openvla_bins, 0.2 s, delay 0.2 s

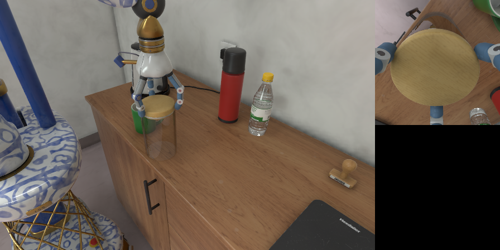R -83 -61 645, 1 81 59, 63 -46 63, 95, tips 0 -58 147, 48 26 147, -48 26 147. Camera 1305, -1 -81 -58

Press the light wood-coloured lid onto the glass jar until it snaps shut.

127 115 119 128 128 128 185 128 124 128 131 131 128 124 131 128
